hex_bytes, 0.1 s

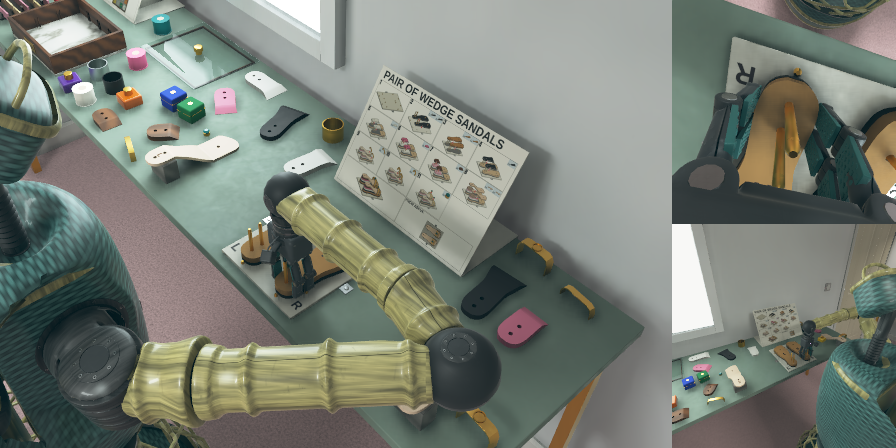R -87 1104 966, 0 100 0, -65 0 76, 57. Base. Camera 1138, 0 70 71, 100 0 0

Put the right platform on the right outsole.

8008008007FD80D8025D8800800800
